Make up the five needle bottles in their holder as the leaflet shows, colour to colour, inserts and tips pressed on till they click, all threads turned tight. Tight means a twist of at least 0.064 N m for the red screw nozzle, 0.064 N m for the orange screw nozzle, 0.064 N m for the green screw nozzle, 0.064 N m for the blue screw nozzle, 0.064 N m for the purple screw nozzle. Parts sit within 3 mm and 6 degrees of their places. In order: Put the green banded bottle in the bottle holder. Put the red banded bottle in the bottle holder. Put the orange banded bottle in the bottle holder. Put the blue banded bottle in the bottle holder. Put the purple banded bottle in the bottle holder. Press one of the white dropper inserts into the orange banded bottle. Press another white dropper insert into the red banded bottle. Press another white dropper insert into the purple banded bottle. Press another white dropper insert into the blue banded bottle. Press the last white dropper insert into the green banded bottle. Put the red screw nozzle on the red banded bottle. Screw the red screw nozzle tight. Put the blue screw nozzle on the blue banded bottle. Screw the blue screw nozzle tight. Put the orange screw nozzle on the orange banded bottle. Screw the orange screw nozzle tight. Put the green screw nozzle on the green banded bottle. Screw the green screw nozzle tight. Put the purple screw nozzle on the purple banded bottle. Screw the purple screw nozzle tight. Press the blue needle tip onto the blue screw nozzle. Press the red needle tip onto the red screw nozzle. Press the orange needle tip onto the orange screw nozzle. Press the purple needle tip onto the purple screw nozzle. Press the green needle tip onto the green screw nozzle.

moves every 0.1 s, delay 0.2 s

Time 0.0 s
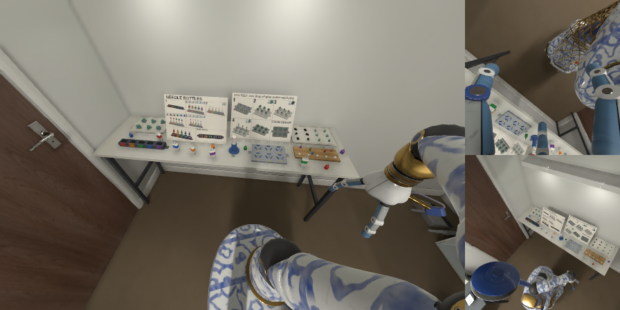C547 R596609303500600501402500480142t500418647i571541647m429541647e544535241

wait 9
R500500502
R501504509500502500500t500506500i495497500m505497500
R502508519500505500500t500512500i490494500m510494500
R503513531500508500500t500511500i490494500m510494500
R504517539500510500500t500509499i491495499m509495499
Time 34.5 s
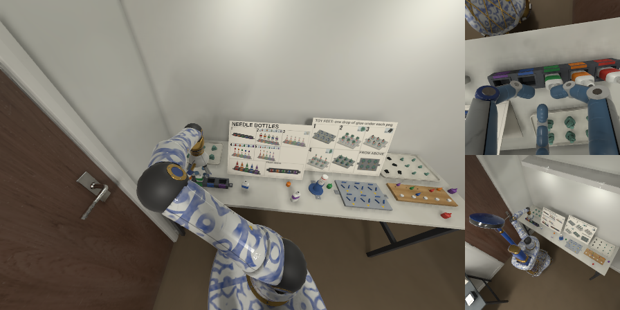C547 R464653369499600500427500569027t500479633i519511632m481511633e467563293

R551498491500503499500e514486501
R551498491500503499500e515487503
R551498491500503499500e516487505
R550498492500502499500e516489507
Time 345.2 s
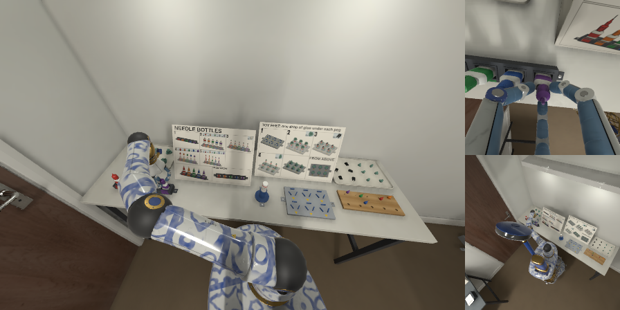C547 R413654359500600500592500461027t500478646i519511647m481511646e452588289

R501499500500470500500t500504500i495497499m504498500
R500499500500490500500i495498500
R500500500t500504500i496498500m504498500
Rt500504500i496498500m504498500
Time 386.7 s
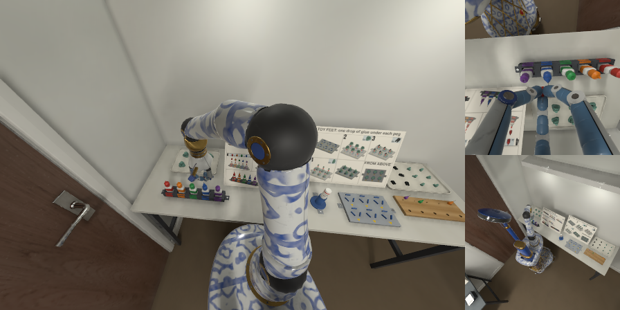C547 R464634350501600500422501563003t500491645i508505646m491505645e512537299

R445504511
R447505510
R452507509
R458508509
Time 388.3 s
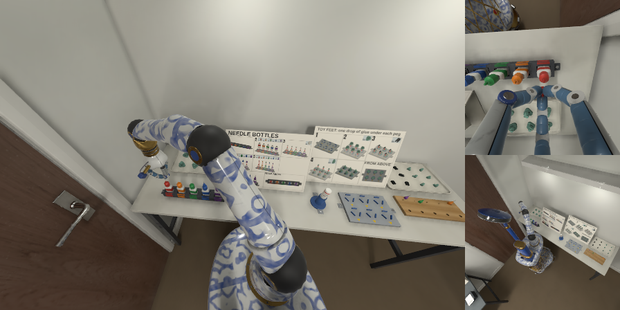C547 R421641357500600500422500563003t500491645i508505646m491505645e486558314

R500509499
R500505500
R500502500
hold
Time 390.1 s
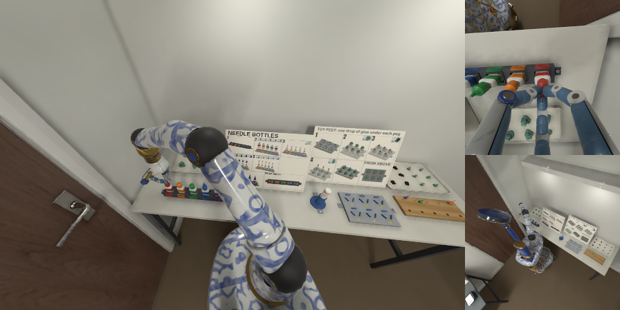C547 R420648356499600500422499563003t500491645i508504645m491505645e485559316

R501492499
R500494500m505497497
Ri496498498
Rt499502499i497498499m504498498
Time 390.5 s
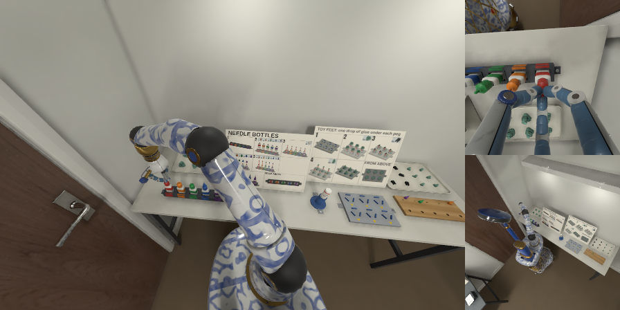C547 R421646356500600500422500563003t500491645i508505645m491505645e485559315

hold
hold
Ri496498498
R501501500
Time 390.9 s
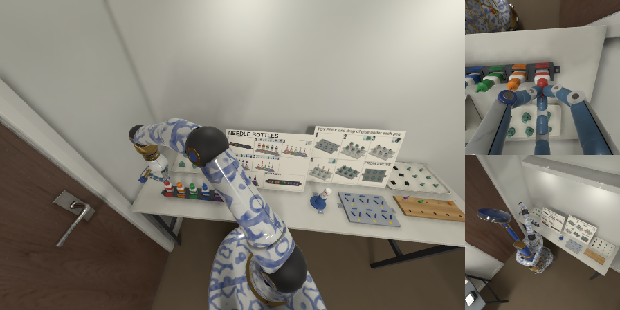C547 R421645356500600500422500563003t500491646i508505646m491505645e485559315

R501503500
R500505500
R500505500
R500504500t500502499i497498498m503499498
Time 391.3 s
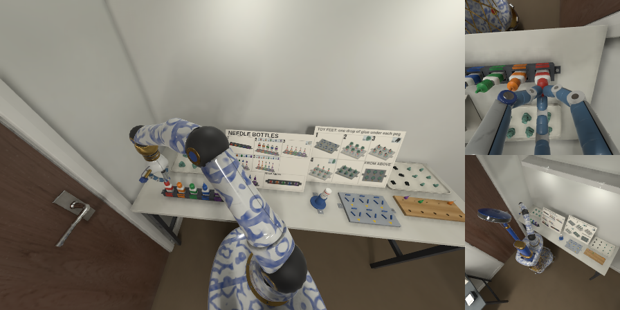C547 R421646356500600500422500563003t500491646i508505646m491505645e485559315

Rt500501500i499499500m501500500
Rt500499500i501500500m499500500
Rt500498500i501501500m499501500
Rt500498500i502501500m498501500
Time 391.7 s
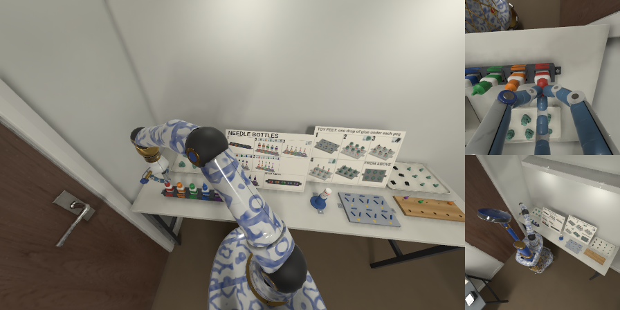C547 R421648356500600500422500563003t500491646i508505646m491505645e485559315

Rt500497500i502502500m498501500
Rt500494500i506504500m495503500
Rt500493500
Ri505503501m496503501
Rt500497501
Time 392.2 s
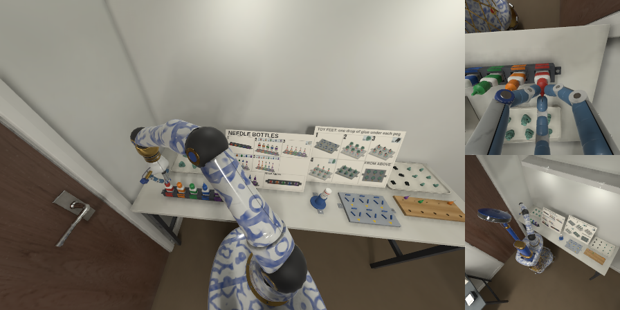C547 R421648356500600500422500563010t500487646i511507646m488506645e485559315

hold
Ri501500500
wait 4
R500500499
hold
R500500500
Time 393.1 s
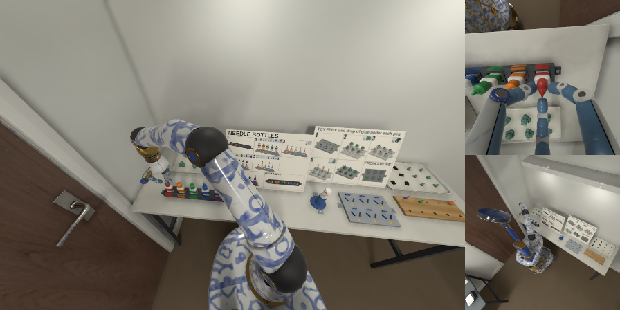C547 R421648356500600500422500563021t500481647i516509647m484509646e485559315

hold
R500500500
R500499500
R500493500
R500486500
R500479500500498500500
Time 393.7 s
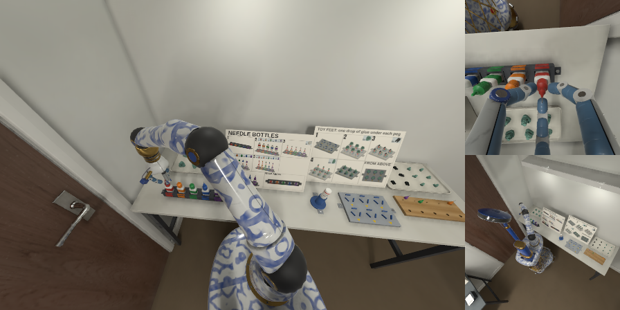C547 R421648356500600500422500563021t500481647i516509647m484509646e485559315

R500475500500496500500
R500479500500494500500
R500485500500492500500
R500492500
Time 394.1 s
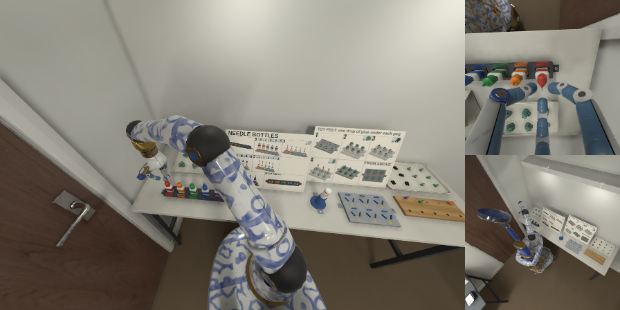C547 R421638356500600500420500560021t500481647i516509647m484509646e487557314

R500497501
hold
hold
hold
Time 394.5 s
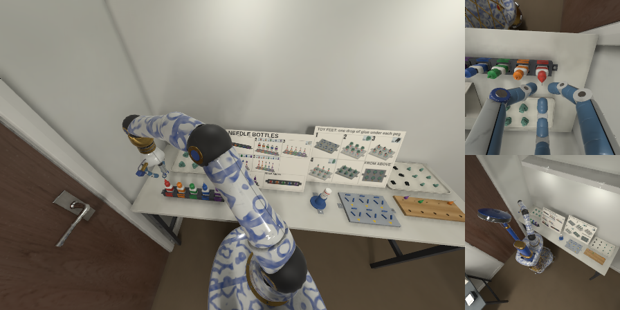C547 R421635356500600500416500555021t500481647i516509647m484509646e487556314

B499497500
B498492500
B496485500
B494479500
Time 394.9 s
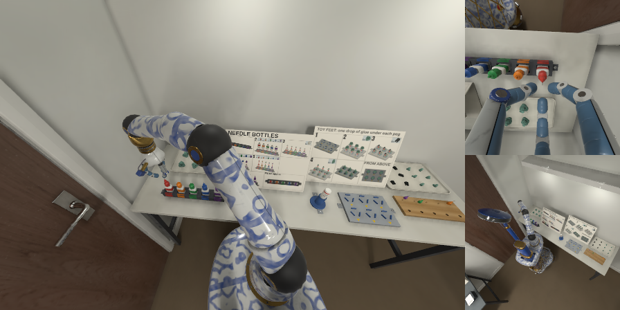C547 R421635356500600500417500555021t500481647i516509647m484509646e487556314

B492473500
B491468499
B490463499
B488458500
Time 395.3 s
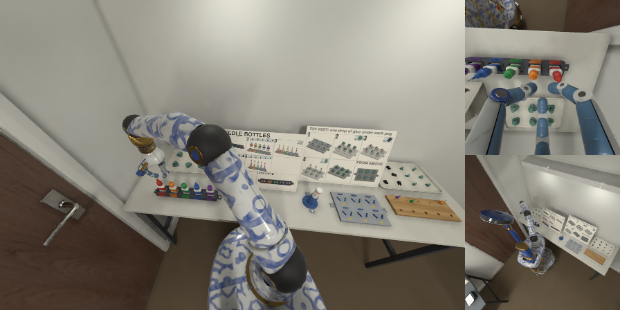C547 R421635356500600500417500555021t500481647i516509647m484509646e485556314

B487454500
B486450499
B485448499
B485446500
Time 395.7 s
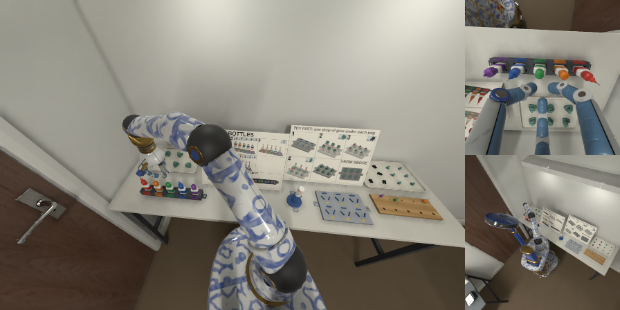C547 R421635356500600500417500555021t500481647i516509647m484509646e484556314

B485444500
B484443499
B484443499
B484444500
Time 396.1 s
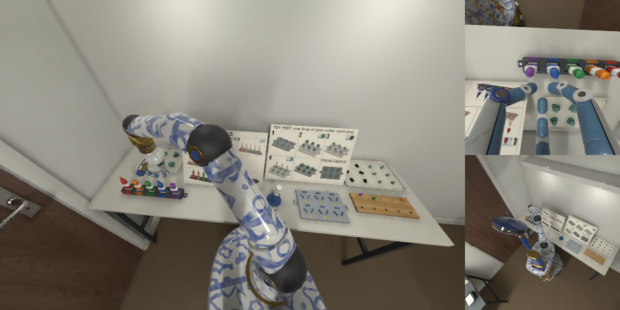C547 R421635356500600500417500555021t500481647i516509647m484509646e484556314

B484445500
B485447499
B486450499
R499500500 B487453500
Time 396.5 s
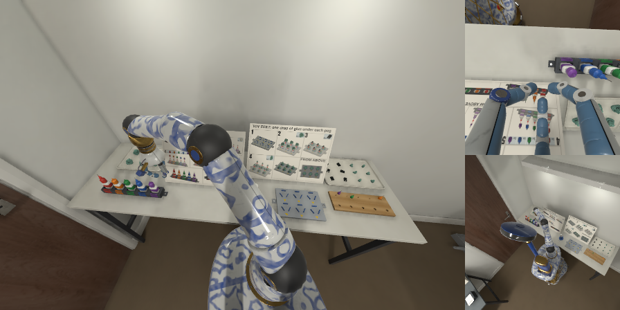C547 R421635356500600500417500555021t500481647i516509647m484509646e484556314

B488457500
B489462500
B491467500
B492472499
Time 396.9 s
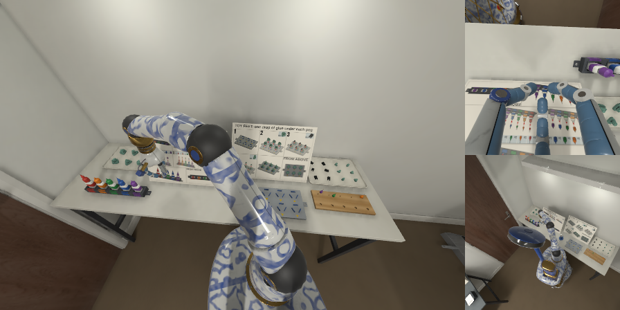C547 R420635356500600500417500555021t500481647i516509647m484509646e485556314

B494478499
B496484500
B497490500
hold
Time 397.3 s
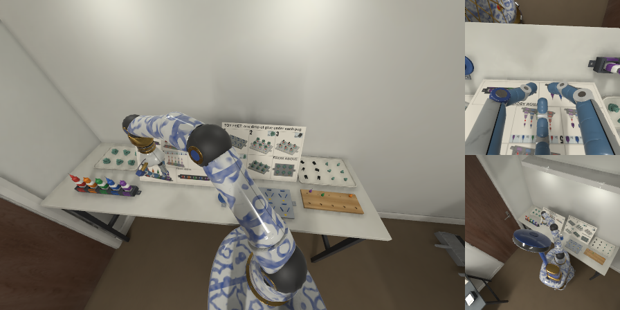C547 R420635356500600500417500555021t500481647i516509647m484509646e486556314

hold
hold
hold
hold
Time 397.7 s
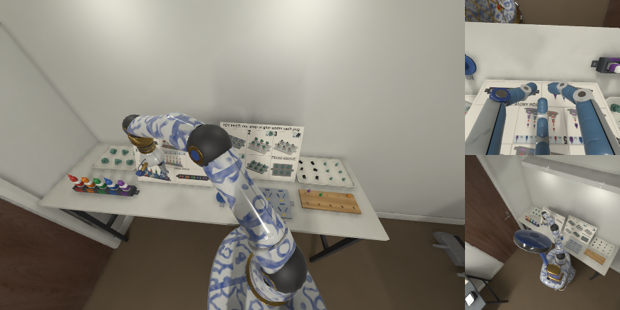C547 R421635356500600500417500555021t500481647i516509647m484509646e487556314

hold
R510499500500499500500
R521499499
R533499499500498500500
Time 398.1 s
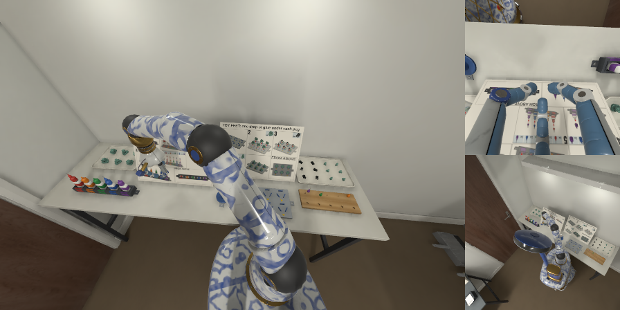C547 R421635356500600500416500555021t500481647i516509647m484509646e487556314

R541500498500496500500
R548500498500496500500
R552499498500496500500
R553499498499496500500
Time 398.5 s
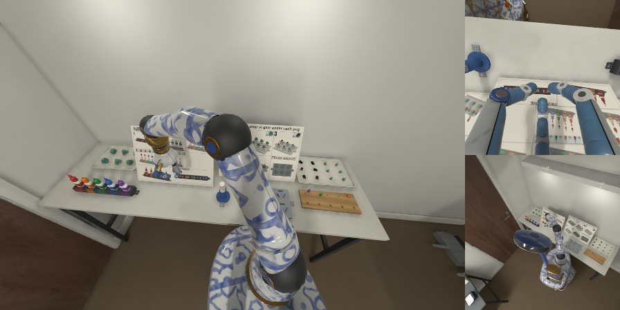C547 R437635355499600501414499551021t500481647i516509647m484509646e497548311

R553500498499496499500
R553500499500496499500
R552500499500496499500
R553500499500496499500
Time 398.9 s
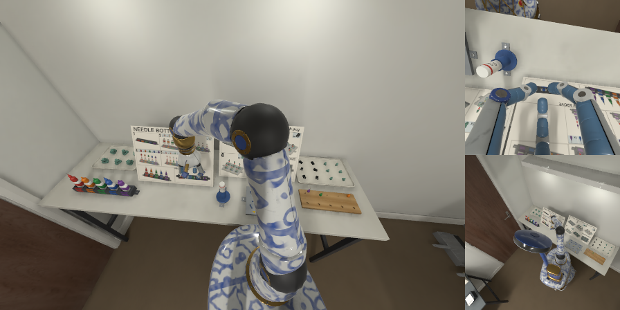C547 R461636354499600500411499546021t500481647i516509647m484509646e511539304

R552500499500496500500
R553501499499496500500
R553501499499496499500
R553502499500495499500
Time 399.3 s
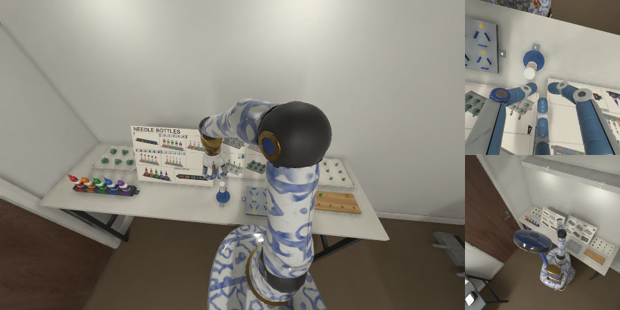C547 R487636354499600500408499539021t500481647i516509647m484509646e522533293

R553503499500495499500
R553504499500496499500
R552505500500496499500
R552506500500496499500
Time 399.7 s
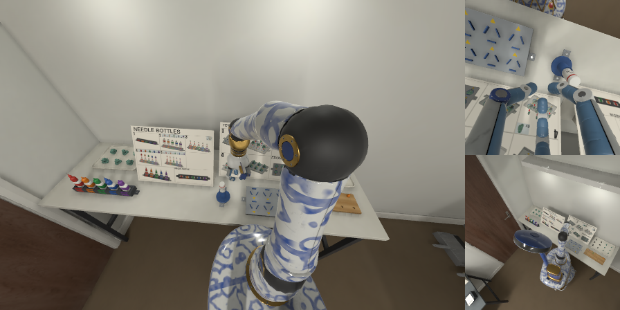C547 R508637353499600500406499533021t500481647i516509647m484509646e527532288

R553507499500496499500
R553507499500496499500
R552507500500496499500
R553507500500496499500
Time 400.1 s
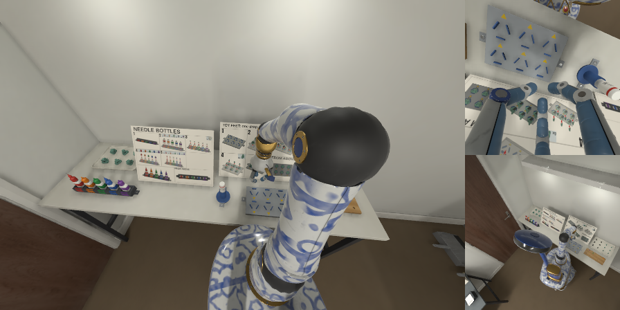C547 R532640352499600500404499527021t500481647i516509647m484509646e531531286

R553507500500496500500
R553507500501496500500
R553508500501496499500
R552508499500496499500
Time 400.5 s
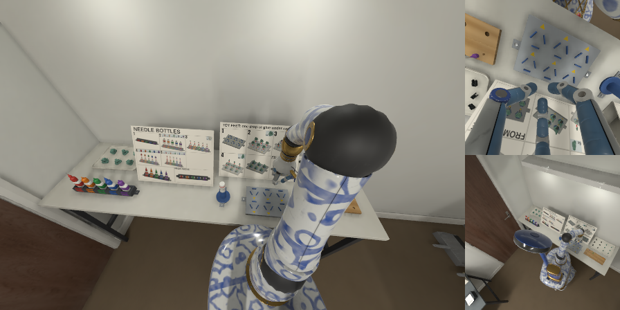C547 R555644351499600500402499521021t500481647i516509647m484509646e536532290

R552508500500496499500
R553508500501496499500
R553508500501496499500
R553508500500496499500
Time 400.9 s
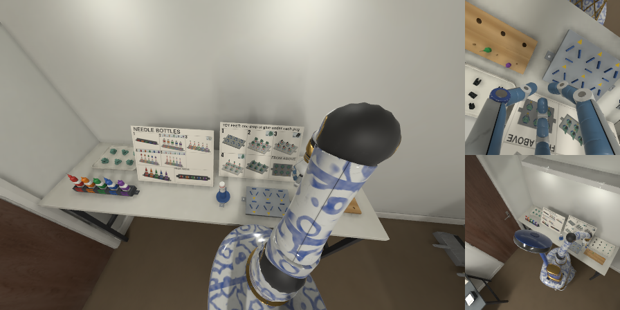C547 R579647351499600500401499515021t500481647i516509647m484509646e544535296

R552508500500496499500
R552508500501496499500
R552508500501496499500
R552508500501496499500
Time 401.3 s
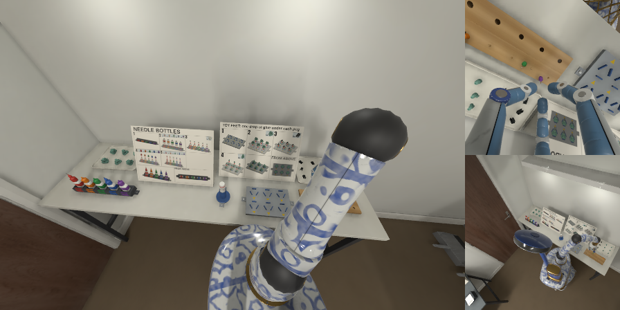C547 R602650350499600499400499508021t500481647i516509647m484509646e556541302

R552508500501496499500
R552508500501496499500
R551509501501496499500
R547510500501497499500
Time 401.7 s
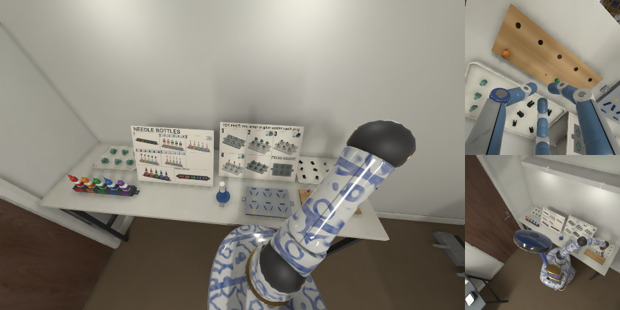C547 R629654349499600500400499501021t500481647i516509647m484509646e573552307

R540510500501497499500
R528510501
R518510501500499499500
R509506501500499499500
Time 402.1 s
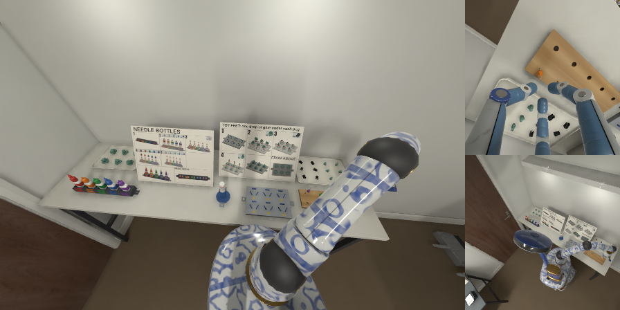C547 R645658349499600500400499496021t500481647i516509647m484509646e583562308

R502502501
Re497499503
hold
hold
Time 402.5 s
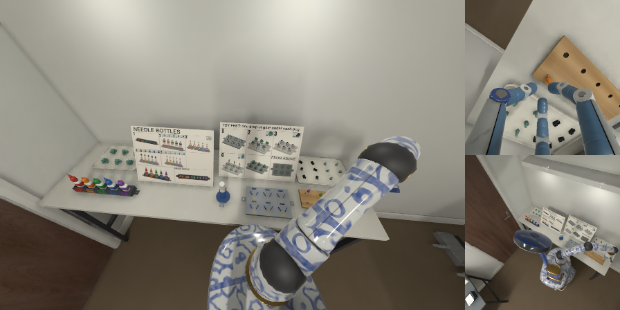C547 R649660349500600500400500495021t500481647i516509647m484509646e587566309

R496504496
R492509492
R494514494
R498517498
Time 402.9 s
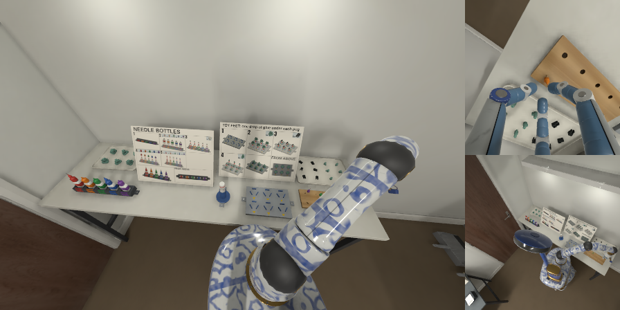C547 R647662348500600500400500496021t500481647i516509647m484509646e586565310

R500517500
R499513500
R500507500
R500502500
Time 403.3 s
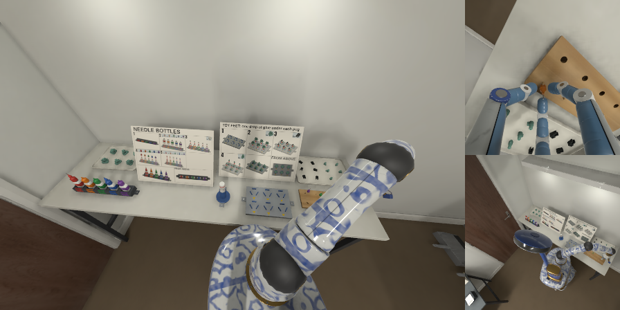C547 R646669347500600500400500495021t500481647i516509647m484509646e587567310

hold
Rt500503500i498499500m502499500
Rt500505500i496497500m504498500
Rt500505500
Rt500505500i495497500m504498500
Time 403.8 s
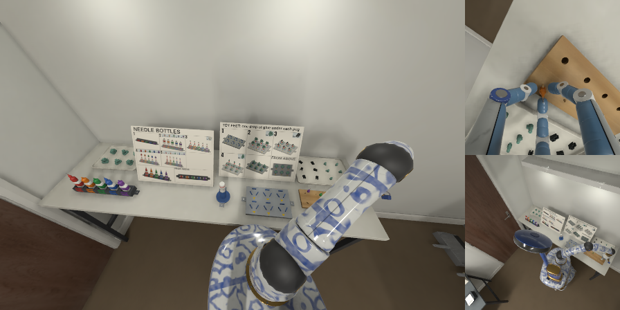C547 R646670347500600500400500495021t500482647i516509647m484509646e587567310

Rt500505500i495498500m504497500
Rt500505500i495498500m504497500
Ri497499500m504497500
Rt500503498i496497497m504498498
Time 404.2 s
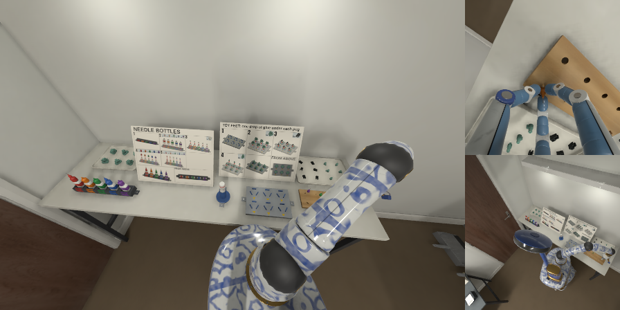C547 R646670347500600500400500495009t500488647i511506647m489507647e587567310

Rt500506496i492495495m507496495
hold
Rt500505497i493496496
Rt500504498
hold
Rm505497497
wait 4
R501500500
hold
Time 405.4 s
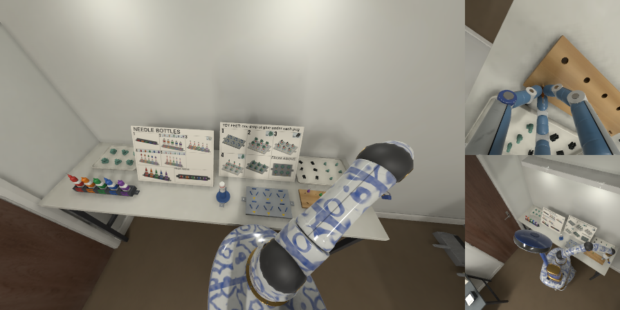C547 R646670347500600500400500495004t500490646i509505646m491505646e587567310

hold
hold
R500497500500501500500
R500492499500503500500
R500487495500506500500i496498498
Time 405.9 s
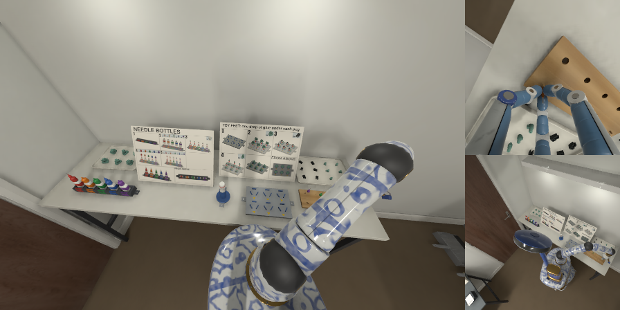C547 R647670347500600500400500495004t500490646i509505646m491505646e587568310

R499482491500509500500
R499480488500511500500
R499480487500511501500
R499483489500509501500
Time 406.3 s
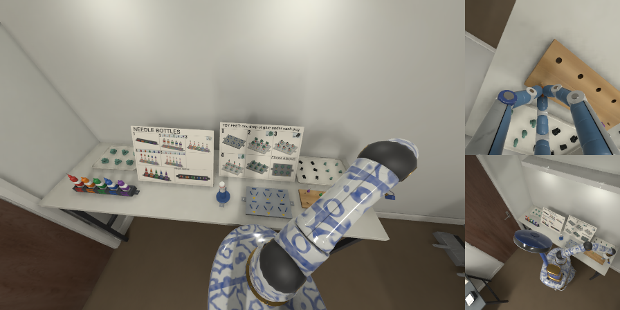C547 R646663344500600500400500507003t500491646i508504646m491505645e584562308

R499488492500507500500
R500494496499504500500
hold
R500500500
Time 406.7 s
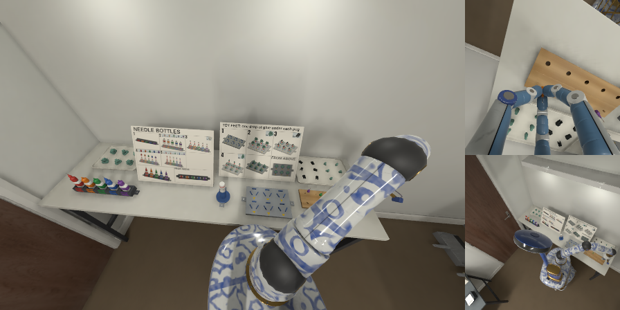C547 R646657340500600501402500519003t500491646i508504646m491505645e582559306

hold
hold
hold
B501502500
B502509500
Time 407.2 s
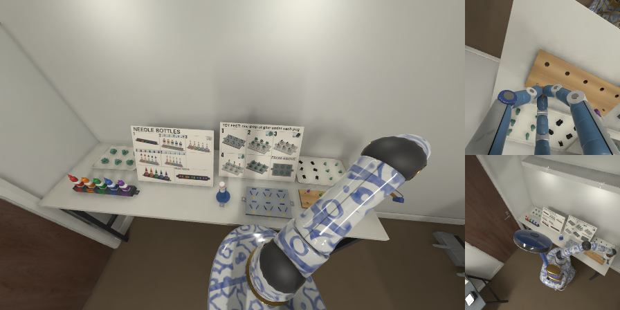C547 R646657340500600500402500520003t500491646i508504646m491505645e582559306

B505518500
B507527500
B510536500
B512544500
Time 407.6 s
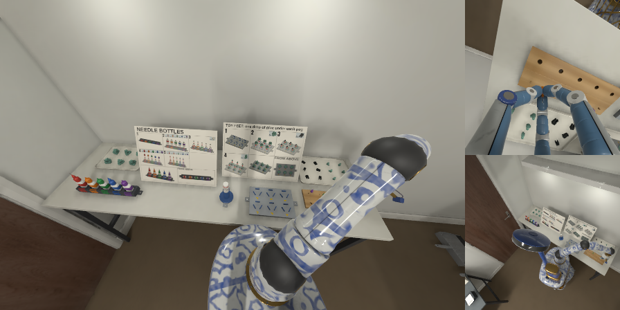C547 R646657340500600500402500520003t500491646i508504646m491505645e584559306

B514551500
B515556500
B516560500
B517563500
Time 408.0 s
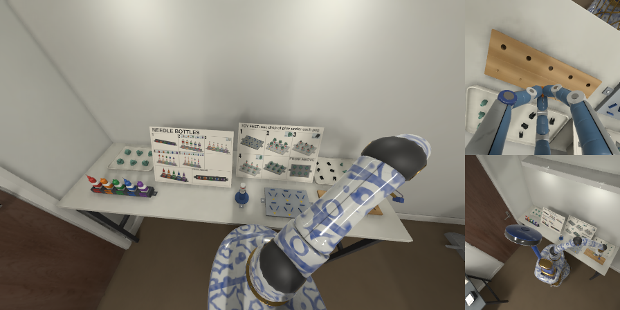C547 R646657340500600500402500520003t500491646i508504646m491505645e586559305

B517564500
B517564500
B517562499
B516559499
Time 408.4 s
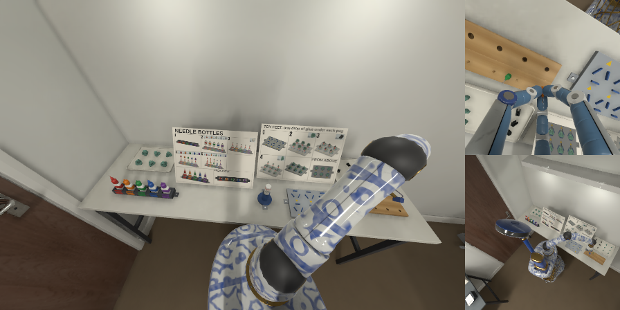C547 R646657340500600500402500520003t500491646i508504646m491505645e586559305

B515554500
B513548500
B511541500
B508532500
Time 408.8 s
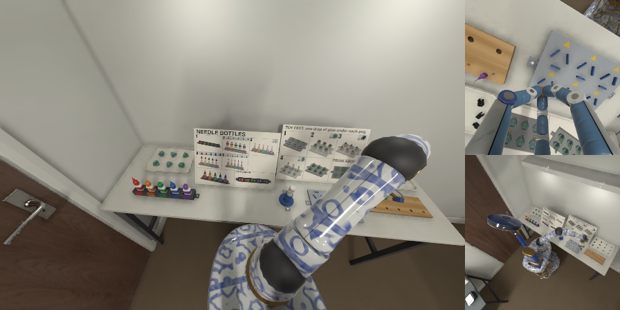C547 R646657340500600500402500520003t500491646i508504646m491505645e585559306

B506523500
B504514500
hold
hold
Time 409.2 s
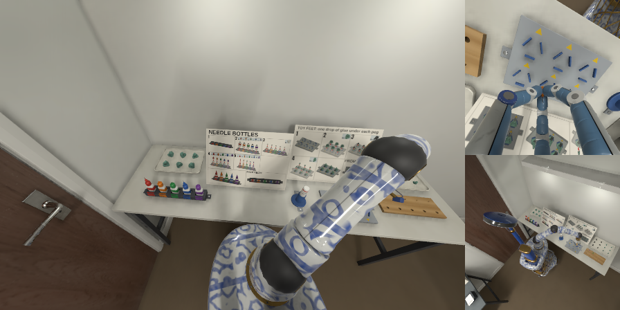C547 R646657340500600500402500520003t500491646i508504646m491505645e583559306

R492496500
R480490501
R468486500500501500500
R460483500
